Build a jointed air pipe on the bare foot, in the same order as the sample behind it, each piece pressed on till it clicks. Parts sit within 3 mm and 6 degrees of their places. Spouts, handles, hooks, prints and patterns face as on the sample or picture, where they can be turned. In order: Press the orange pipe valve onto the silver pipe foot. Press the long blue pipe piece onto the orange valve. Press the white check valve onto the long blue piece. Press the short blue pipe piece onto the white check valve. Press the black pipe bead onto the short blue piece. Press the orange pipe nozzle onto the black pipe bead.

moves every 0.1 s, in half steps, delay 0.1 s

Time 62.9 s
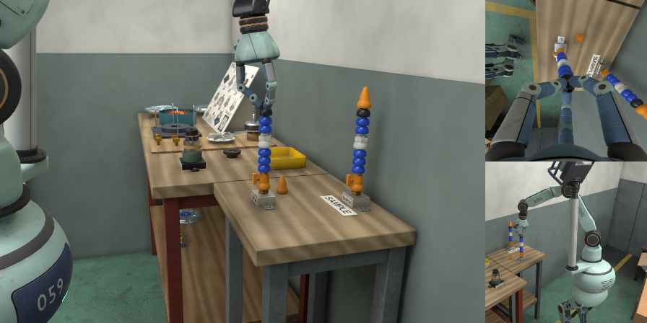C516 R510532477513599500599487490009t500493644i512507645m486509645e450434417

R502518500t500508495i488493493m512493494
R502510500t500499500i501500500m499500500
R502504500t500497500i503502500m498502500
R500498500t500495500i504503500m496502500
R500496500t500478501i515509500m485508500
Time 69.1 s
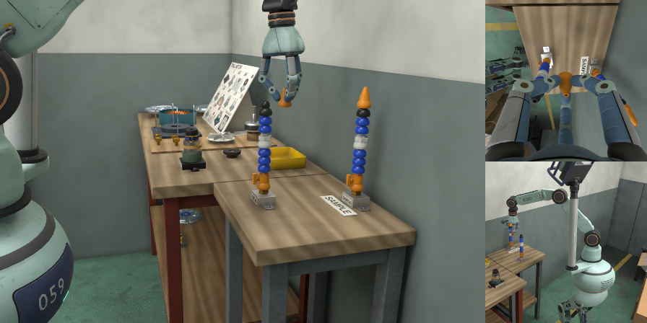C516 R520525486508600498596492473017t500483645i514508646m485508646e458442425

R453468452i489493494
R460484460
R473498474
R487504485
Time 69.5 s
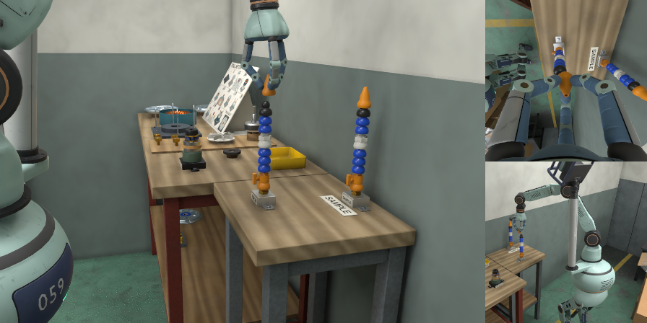C516 R512521477508600498596491473017t500483645i514508646m486508646e451434417

R495506494
R498502498
hold
R500500500
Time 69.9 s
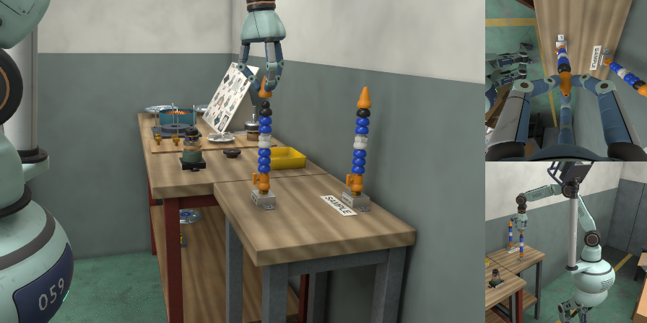C516 R511521477508600498596492473017t500483645i514508646m486508646e450433416

hold
R502506500498500504500
R504512502497500506500
R504516502
R502518502
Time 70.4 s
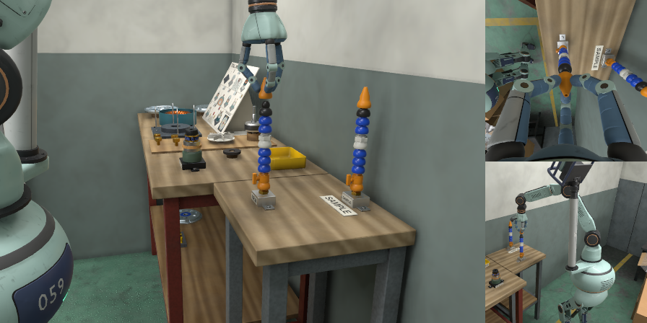C516 R511523477505600497596494473017t500483645i514508646m486508646e452435418

R500518500
R500518500
R500512500
hold
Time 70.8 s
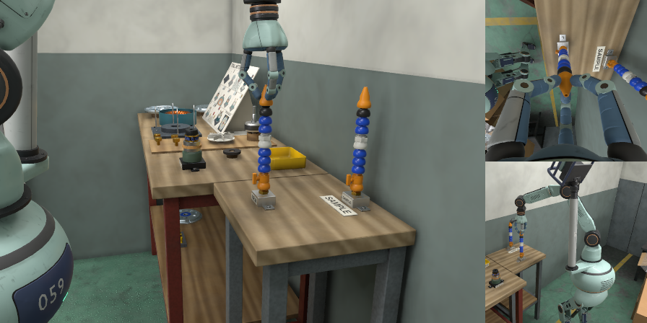C516 R512527477505600497596494473017t500483645i514508646m486508646e453436418

hold
R500510500t500518491i479487486m523488485
R500514500t500528482i467480472m534481471
R500518500t500532478i463478466m538479465
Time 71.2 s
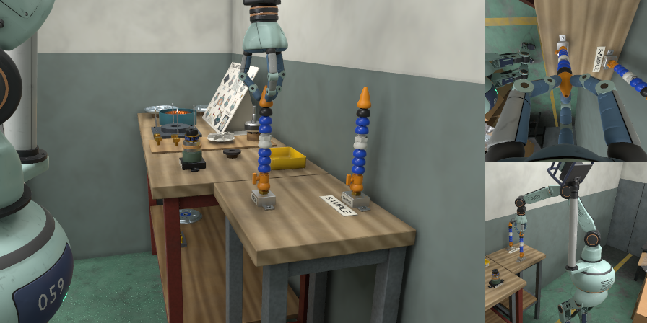C516 R512527477505600497596494473016t500484645i514507645m486508645e453436418

R500522500
R500528500i462479465
R500530500m537478465
R500530500t500530480
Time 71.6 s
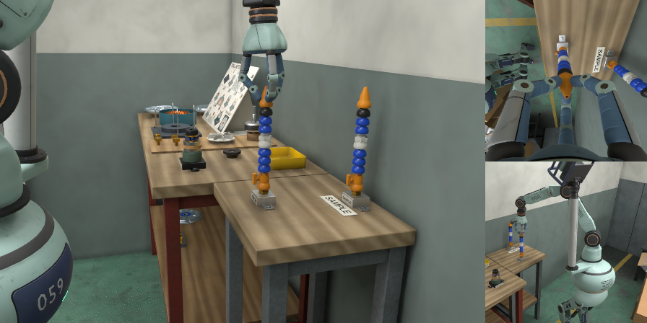C516 R511527477506600497596494473015t500485644i513508644m487508645e453436419

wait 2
R500518500t500516491i478487486m522487486
R500508500t500501500i499500500m501500500
R502502500t500498500i501501500m499501500
R502498500t500496500i503502500m497502500
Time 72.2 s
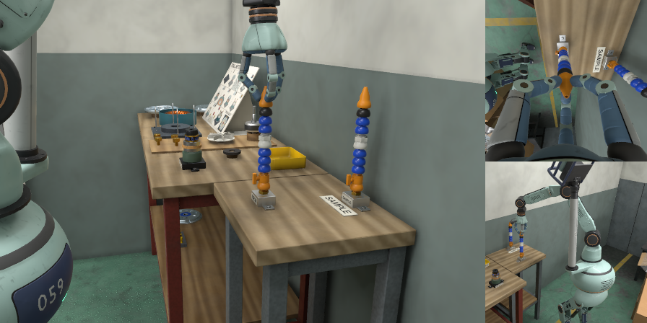C516 R511527477505600497596494473018t500483645i514509645m485509645e453436418

R500496500t500489500i510505500m490506500
R500494500t500473501i524514501m476513501
R500492502t500472501i525514501m475514501
R500488502t500481501m482510501
